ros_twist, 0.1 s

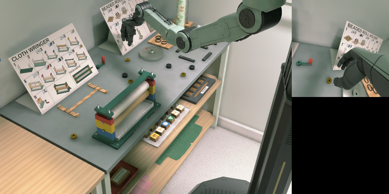R 691 -515 135, 10 7 -99, 59 -81 0, 40, tips 19 26 149, 30 85 150, 8 86 150, -13 49 80. Base. Camera 206 1189 1119, 17 -77 -62, -98 -22 0

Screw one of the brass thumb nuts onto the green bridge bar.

twist: {linear: {x: -0.002, y: -0.002, z: -0.091}, angular: {x: 0.00, y: 0.00, z: 0.00}}
gripper: {position: 0.040}
thumb: {thumb_x: 0.000, thumb_y: 0.000, thumb_z: 0.000}
index: {index_x: 0.000, index_y: 0.000, index_z: 0.000}
middle: {middle_x: 0.000, middle_y: 0.000, middle_z: 0.000}
ring: {ring_x: 0.000, ring_y: 0.000, ring_z: 0.000}
cmd_vel: {linear: {x: 0.000, y: 0.000}, angular: {z: 0.00}}
